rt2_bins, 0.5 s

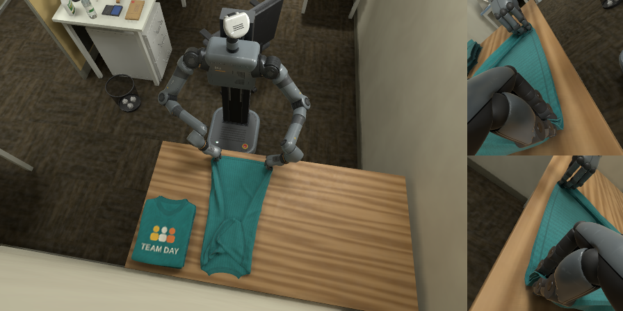R 500 -27 27, 0 0 -100, 14 99 0, 1, tips 17 34 124, 24 51 125, 6 51 125, -13 48 121. L 500 309 26, 0 -1 -100, -13 99 -1, 0, tips 16 -38 124, 24 -52 125, 6 -51 126, -13 -48 121. Base. Camera 1164 199 1557, -41 -7 -91, -17 99 0

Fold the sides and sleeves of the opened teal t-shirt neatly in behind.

0 128 128 128 128 128 128 255 128 128 128 128 128 128 128 128 128 128 128 128 128 125 134 128 128 128 254 128 128 128 128 128 128 128 128 128 128 128 128 128 128 128
